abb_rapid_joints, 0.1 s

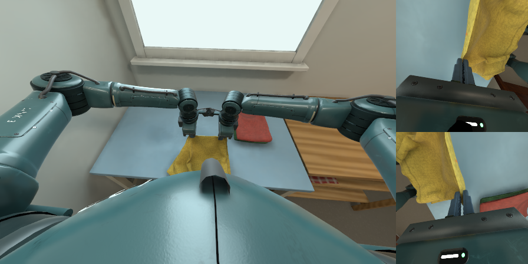R joints 78 26 -98 95 74 -73 -20, 465 -65 133, 9 6 -99, 100 2 9, 7. L joints 82 25 -103 95 76 -71 -15, 461 64 136, 10 -4 -99, -100 -2 -10, 2. Torso joints 495. Base. Head 5 52. Camera 104 7 616, 61 5 -79, 9 -100 0
T_ROB_R: MoveAbsJ [78.0,25.9,-98.1,94.6,73.8,-72.9,-19.7], vmax, fine, tool0;
T_ROB_R: g_MoveTo 7.0;
T_ROB_L: MoveAbsJ [81.8,24.9,-102.5,95.4,75.9,-71.3,-14.9], vmax, fine, tool0;
T_ROB_L: g_MoveTo 2.1;
Set_torso [494.7];
Set_base [0.0,0.0,0.0];
Set_head [5.1,51.9];

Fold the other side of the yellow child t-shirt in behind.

T_ROB_R: MoveAbsJ [76.3,23.1,-98.0,86.7,74.9,-71.2,-24.7], vmax, fine, tool0;
T_ROB_R: g_MoveTo 7.9;
T_ROB_L: MoveAbsJ [80.6,22.3,-103.5,87.3,78.3,-68.9,-20.7], vmax, fine, tool0;
T_ROB_L: g_MoveTo 0.0;
Set_base [-0.1,0.0,0.0];
